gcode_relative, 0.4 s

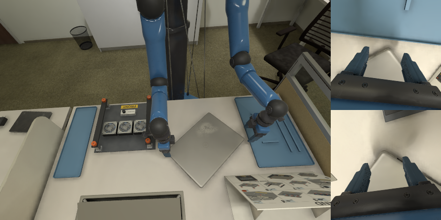R 471 -364 818, 5 11 -99, -88 47 0, 70. L 598 43 818, -6 -11 -99, 88 -48 0, 70. Base. Camera 755 -470 1598, -52 21 -83, 45 89 -6

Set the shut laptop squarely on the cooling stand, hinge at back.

T1 G91 G1 X-0.2 Y-10.0 Z-6.4
T2 G91 G1 X1.9 Y-10.9 Z-8.4
